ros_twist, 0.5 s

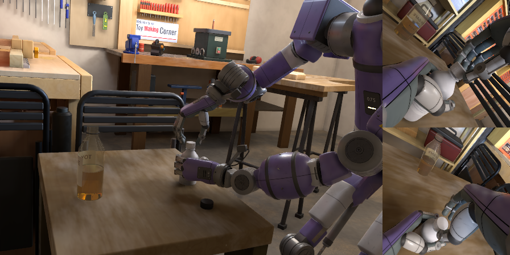R 465 -242 131, 0 0 -100, 93 -38 0, 31, tips 14 24 124, 22 70 125, 3 68 125, -13 66 122. L 460 -271 64, -9 -99 -11, -100 9 -1, 15, tips 15 -29 124, 21 -64 124, 4 -52 124, -12 -59 120. Camera 924 650 410, -44 -87 -23, -90 43 11

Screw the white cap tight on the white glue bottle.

right_twist: {linear: {x: 0.006, y: 0.069, z: 0.143}, angular: {x: 0.00, y: -0.01, z: 0.55}}
right_gripper: {position: 0.045}
right_thumb: {thumb_x: 0.000, thumb_y: -0.002, thumb_z: -0.001}
right_index: {index_x: -0.002, index_y: 0.002, index_z: 0.000}
right_middle: {middle_x: 0.002, middle_y: 0.005, middle_z: 0.000}
right_ring: {ring_x: 0.000, ring_y: 0.005, ring_z: 0.000}
left_twist: {linear: {x: 0.000, y: 0.000, z: 0.000}, angular: {x: 0.00, y: 0.00, z: 0.00}}
left_gripper: {position: 0.052}
left_thumb: {thumb_x: 0.000, thumb_y: 0.044, thumb_z: 0.000}
left_index: {index_x: 0.000, index_y: -0.047, index_z: 0.003}
left_middle: {middle_x: 0.000, middle_y: -0.043, middle_z: 0.002}
left_ring: {ring_x: 0.000, ring_y: -0.039, ring_z: 0.003}
